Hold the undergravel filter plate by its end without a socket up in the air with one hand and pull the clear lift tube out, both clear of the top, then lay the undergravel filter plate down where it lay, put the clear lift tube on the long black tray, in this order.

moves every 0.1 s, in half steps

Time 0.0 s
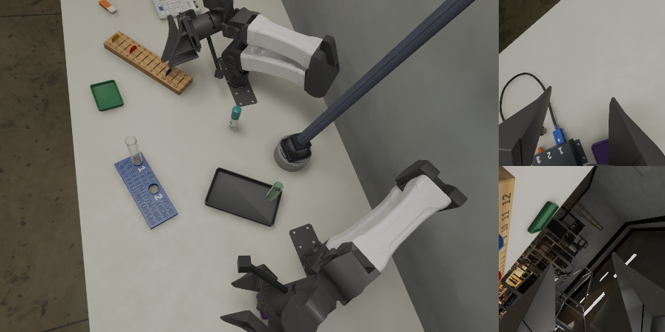C564 R477675399414518452533448421075 L520679251439578483533545583075

hold
R501502492503498499500 L494496506497506503500
R500504481506494496500 L485490514495518509500
R501510460510488491500 L467480529490536518500
R501512441517480487500 L453472545485556525500
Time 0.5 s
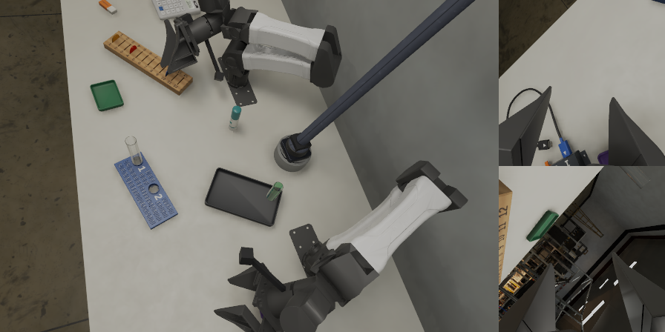C564 R476676394418523448536450421075 L515675255431572490542552574075

R503516429522476484500 L446468553480566529500
R502518427527474484500 L444466559479570531500
R502518427531472489500 L441460560478572533500
R501514429534470493500 L440452560478572535500
R503512429535468497500 L438448557477572537500
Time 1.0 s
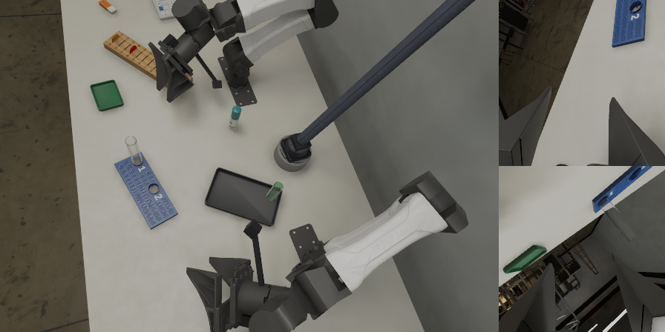C564 R476681376434546440547464420075 L502667269419553525559574532075

R502510431534468499500 L440452558477572537500
R500514437535470501500 L443458557478572535500
R500514437537470504500 L444460559478572533500
R502516439538470507500 L447462558480570533500
R502518444537470508500 L448462559480570533500
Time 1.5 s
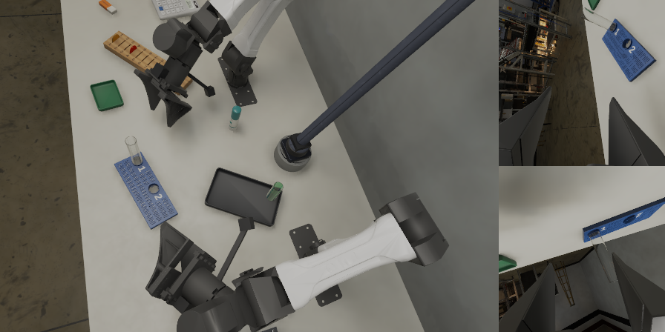C564 R476685359448561441568487427075 L489658283433539563539591485075

R503518453533474507500 L455470550482562528500
R503514467526482505500 L468478538487546519500
R502508482516488503500 L483488524494528511500
L491494514
hold
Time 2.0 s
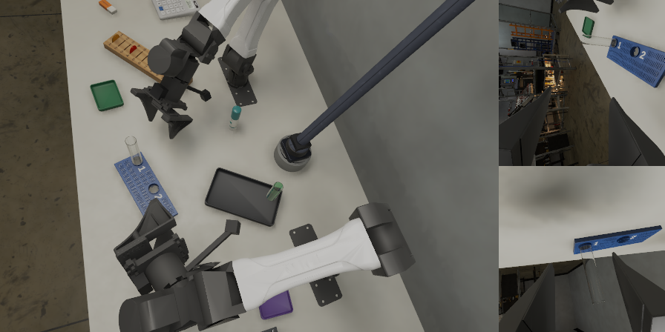C564 R476687353453567443576499435075 L484654289448538576521593469075

hold
R499500497
R491500489501500504500
R483498475499500508500
R467496453493498515500
R455496434490498518500
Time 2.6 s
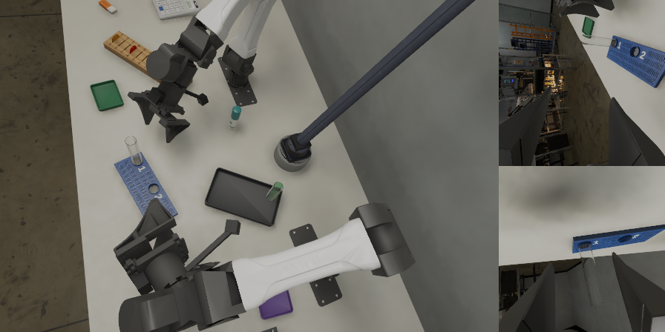C564 R473687349450565443576502435075 L484654289448538576521593469075

R450496430490498518500
R455494434490498516500
R459496442
R464500450496498507500
R471500461
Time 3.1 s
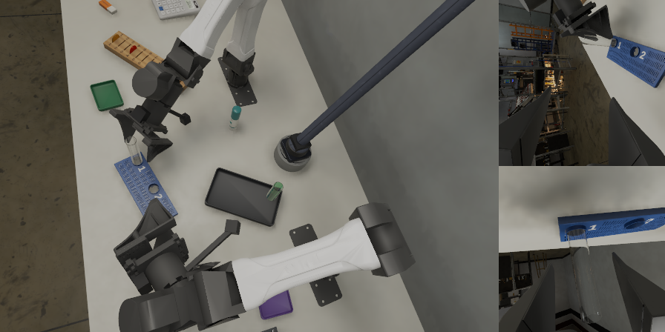C564 R463688335445556438576505436075 L484654289448538576521593469075

R482500473499500504500
R487498481
hold
hold
R496496492499500502460
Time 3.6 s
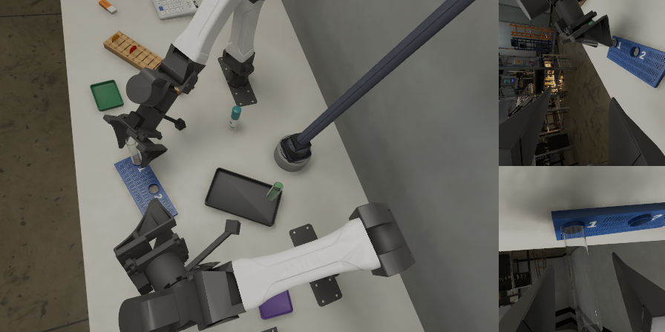C564 R461688332444556438576505436075 L484654289448538576521593469075

R496496492499500502460
R496496494499500502460
R496496494499500502463
hold
hold
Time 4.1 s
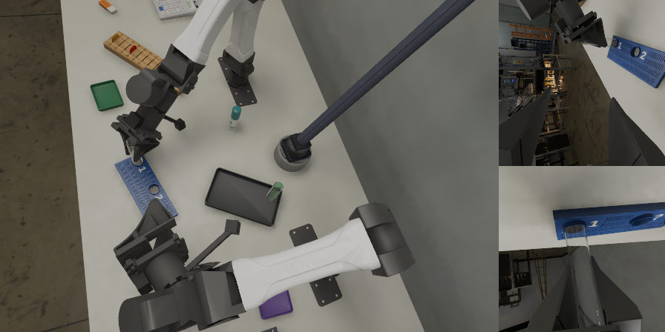C564 R461688332444556438576505436024 L484654289448538576521593469075

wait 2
R497484495
R497470495497500501500
R496446499494500500500
R495424503486500497500
R492408504475498492500
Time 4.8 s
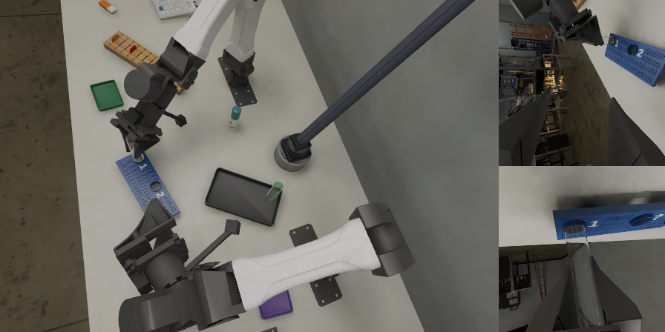C564 R461683333446557438577503436024 L484654289448538576521593469075

R489406509469500485500
R487412513464500481500
R489416513463498479500
R492430512470498483500
R493442508477498488500
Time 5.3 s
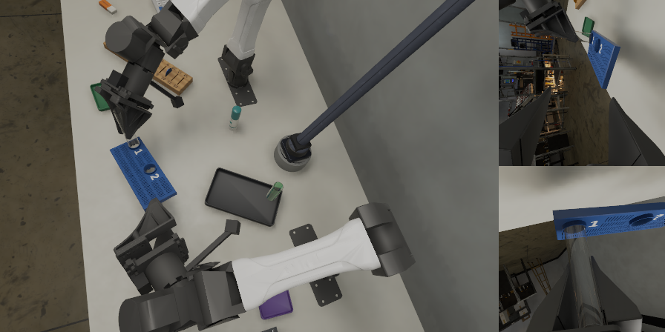C564 R459667337455548425575476439024 L484654289448538576521593469075

R497460503
R498472499
hold
R499478497
L498500506
L494508511503504499500
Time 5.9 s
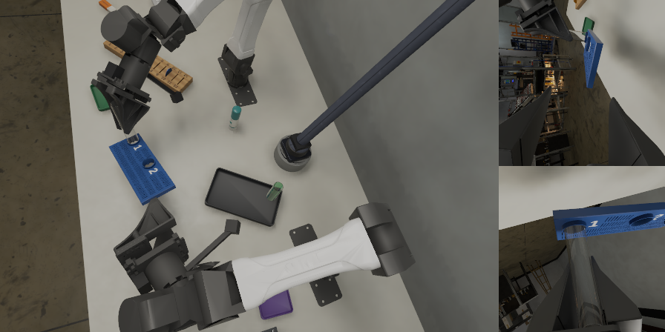C564 R458664337456546423575471440024 L484654290448538577521593469075

L489518520505504497500
L480534533510504497500
L476544545511504498500
L474548550510502495500
L474544550506502494500
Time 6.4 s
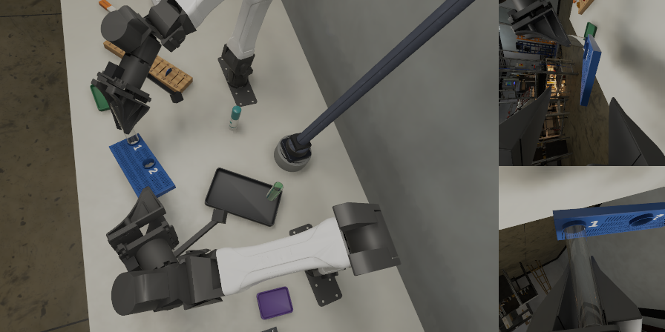C564 R458664337456546423575471440024 L478661299450533580522594474075

L474538546
L474534544
L479528537
L485524526
L491518514
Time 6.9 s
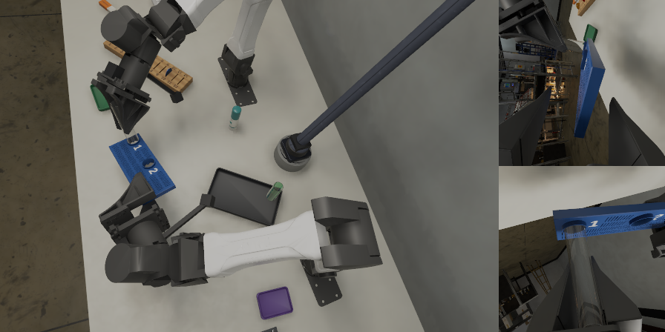C564 R458664337456546423575471440024 L473666307451533580522594475075

hold
hold
L499508502501500498460
L499508502501500498460
L499508504501500498460
L499510504501500498460
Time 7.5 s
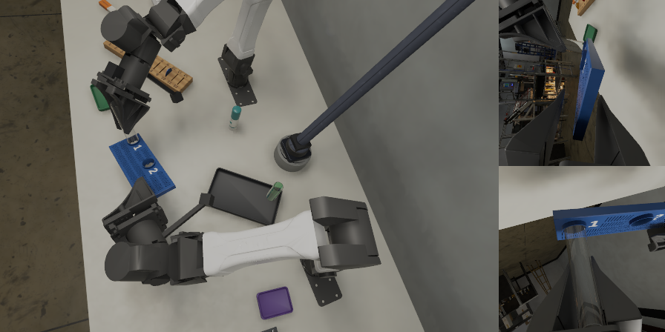C564 R458664337456546423575471440024 L473666307451533581523594475035

L499510502501500498465
hold
hold
hold
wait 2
R499466497492502504500 L501512503499500497500
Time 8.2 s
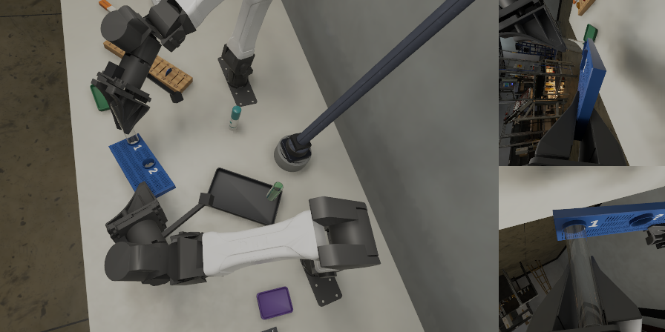C564 R458664337456546423575471440024 L473666307451533581523594475008

R498448499492502510500 L501514503
R496420501490502518500 L500518500497498497500
R489394501487502525500 L499524496496496494500
R488378498483500530500 L499532496494496492500
R487366494481494536500 L499538496491494489500
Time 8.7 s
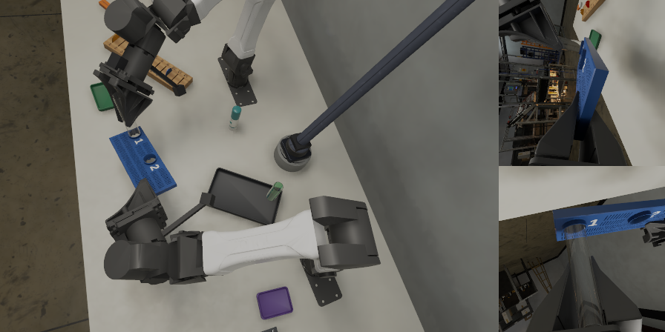C564 R460658340454546424575476439024 L473664308452530583521595477009

R489360490478486541500 L499546489
R490356486474480544500 L500556487
R490354486472476545500 L499566489487488483500
R491350484471474547500 L500572487484486478500
R494348481471472549500 L501580484
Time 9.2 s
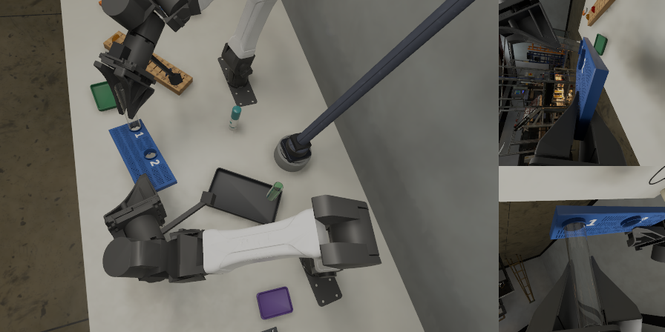C564 R461652341461544419586485451024 L473661309453527584517596479009

R494342479469472549500 L502584482
R494346479467474546500 L501582484483484475500
R501392490478482535500 L502552488
R505446497489490520500
hold
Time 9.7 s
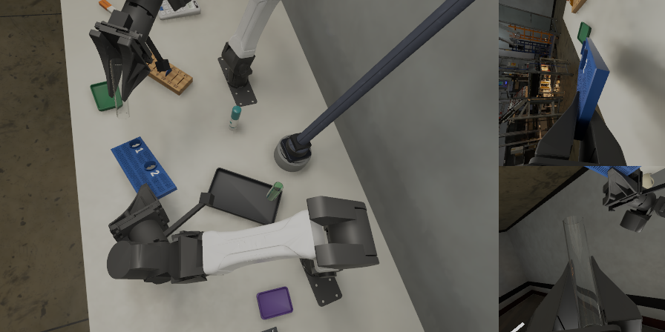C564 R461634339467526409594498465024 L473670307450537579526593473008

hold
hold
L499534496
L497552497
L492572497501498498500
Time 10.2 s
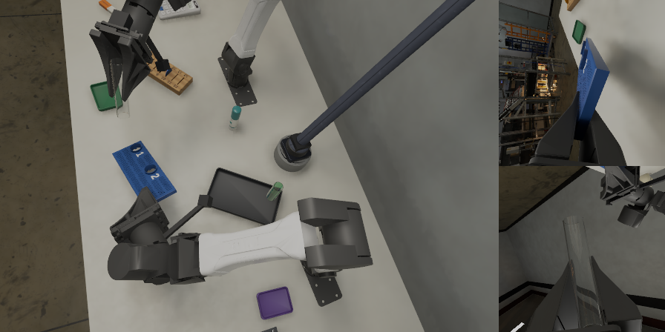C564 R461634339467526409594498465024 L473676307451538578528592473008

R499484497 L489578496
R506490494498498506500 L491574497501500503500
R520502492501498504500 L495562496503500503500
R541518486503498503500 L500552494509500505500
R558534479508498503500 L505546491511500506515
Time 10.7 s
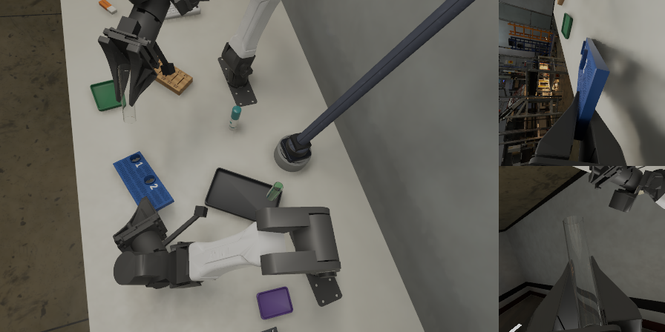C564 R466636336468527409594499466024 L471690306449534579525594476008

R567542478508498501500 L507538492502500501500
R567542476508498501500 L509538492487500489529
R568544479508500501500 L509534492474502483500
R567542476508500501500 L503524491467502480508
R569542477509500499500 L500512494464502481500
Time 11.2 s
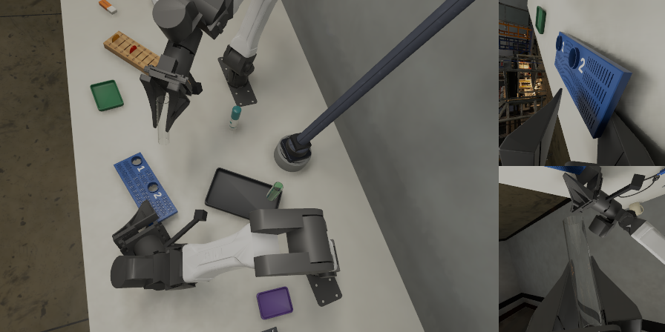C564 R483648330469536412595501467024 L473699304455551573534586461050

R567540476509498499500 L499508496463502483504
R567540476507498498500 L506512489465502484500
R567540476506500500500 L513518479470502483500
R569542477506500500500 L521518469479500488500
R567544476509500499500 L530514462486498491500
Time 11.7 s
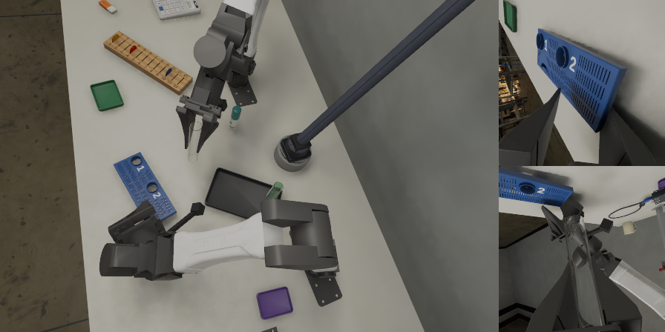C564 R500658324471543415595503469024 L474699302461567563539574445053

R566548474510498497500 L535514453
R566550474510498497500 L538512450
R568550474511500498500 L538500452
R568550474511500499500 L539484454
R566548474509500499500 L533452458
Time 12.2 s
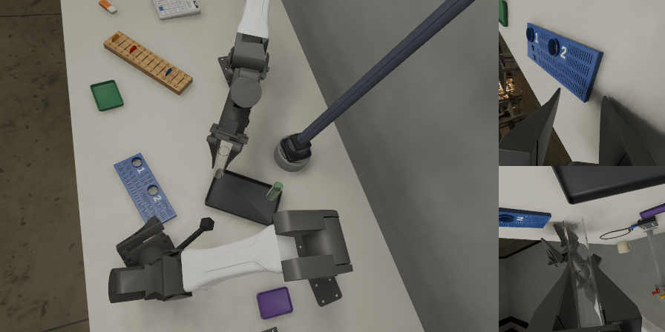C564 R516670318473552419595504471024 L481697292462570561542571444053

R564544473507500498500 L529426465
R552536478507500498500 L517424474
R538524481 L506438481
R520506484498500499500 L501460490
L499476496501500504500
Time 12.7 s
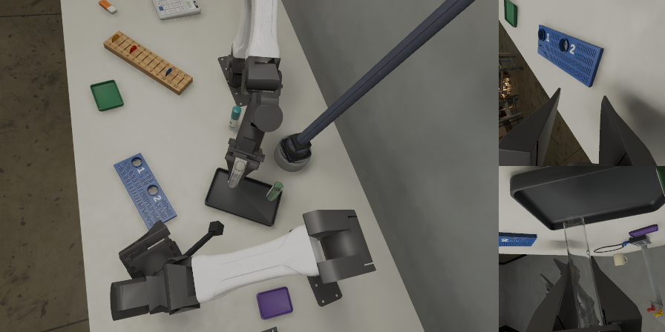C564 R525677315474557422596505472024 L484686287464571560544570443053

R503492491
hold
hold
R502500488
R503510486496502499500
R503522484496504499500
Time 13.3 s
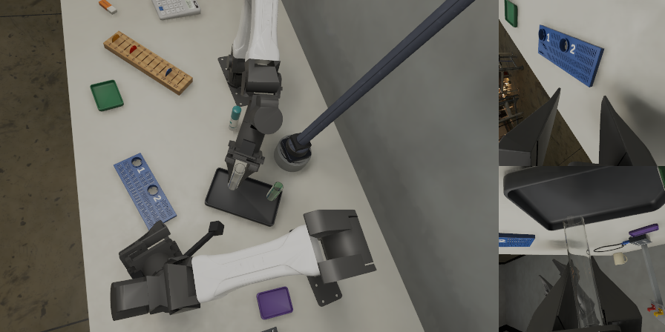C564 R526678314474556421596504471024 L484686287464571560543570443053

R501532485496504499500
R501540492
R499538496
R499532497
R501528498
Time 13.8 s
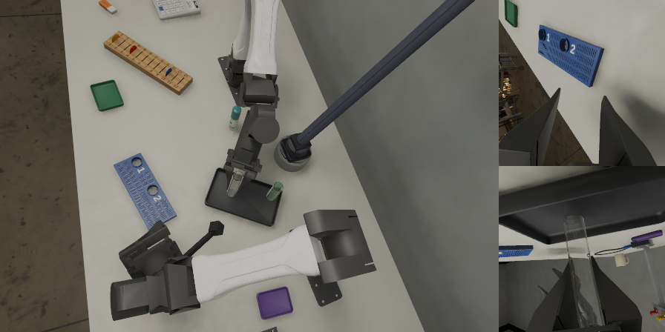C564 R526685312473555421595503470024 L484686287464571560543570443053

R500522500
R498518499500502500534
hold
hold
R499510504
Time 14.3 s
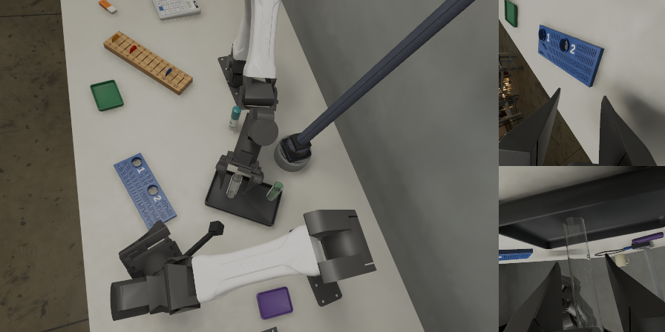C564 R526687311473554420595503470058 L484686287464571560543570443053

hold
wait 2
R501502509
R502494518
R505480534
R510466544
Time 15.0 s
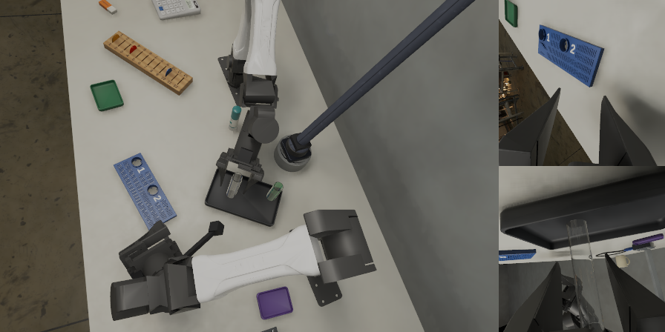C564 R526686314473555421595503470058 L484686287464571560543570443053

R513454549
R510448552
R510442558501502498500
R509438556
R509440543
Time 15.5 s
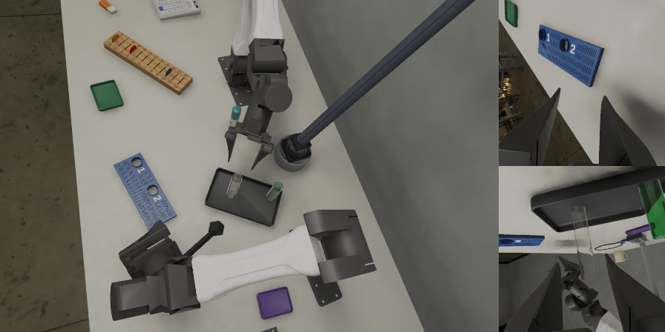C564 R529674327473556421595503470058 L484686287464571560543570443053

R507450530
R505470516
R502484507
hold
hold
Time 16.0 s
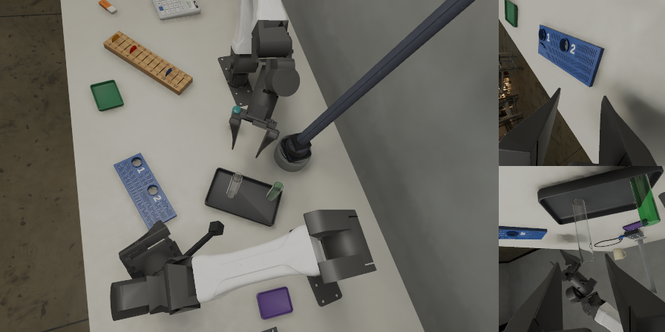C564 R530668331473556421595503470058 L484686287464571560543570443053

hold
hold
hold
hold
hold
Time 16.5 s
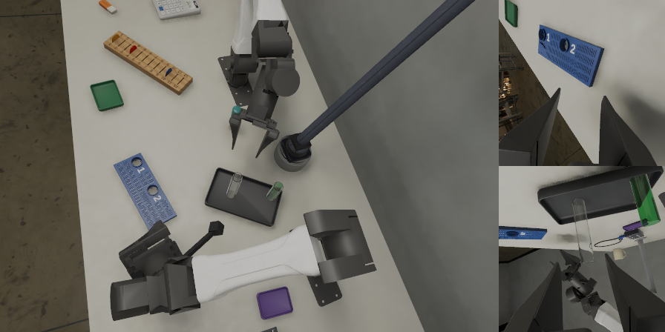C564 R530668331473556421595503470058 L484686287464571560543570443053

hold
hold
hold
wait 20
R500490500
done
